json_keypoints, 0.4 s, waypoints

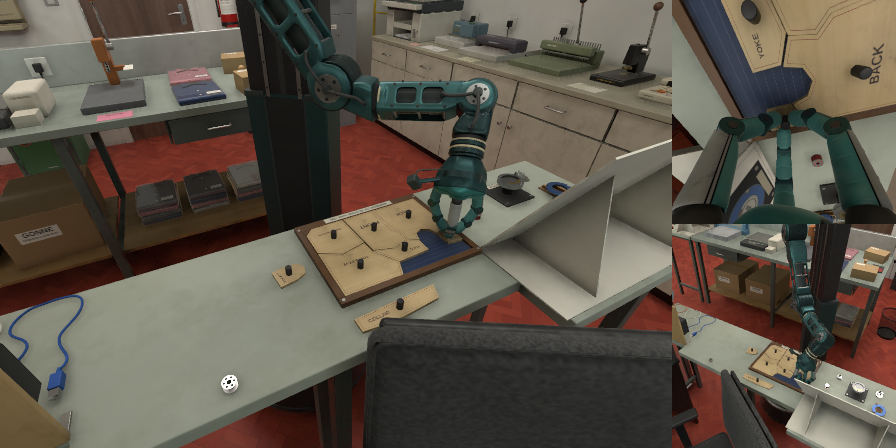R 148 457 30, -1 0 -100, -100 1 1, 12, tips 0 -12 151, 13 8 152, -13 8 152. Base. Camera 750 432 463, -75 -28 -60, -33 94 -3
{"arm": {"points": [148.9, 456.9, 149.5, 163.5, 456.8, 29.3, 131.6, 457.1, 29.7], "thumb": [0.0, -12.5, 151.5], "index": [13.0, 7.5, 151.7], "middle": [-13.1, 7.6, 151.7]}, "base": [0.0, 0.0, 0.000]}

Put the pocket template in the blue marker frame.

{"arm": {"points": [158.9, 428.0, 177.6, 186.1, 439.4, 58.7, 137.0, 442.3, 57.9], "thumb": [0.0, -22.5, 152.5], "index": [20.7, 12.3, 152.2], "middle": [-19.7, 11.4, 152.2]}, "base": [-0.1, 0.0, 0.000]}
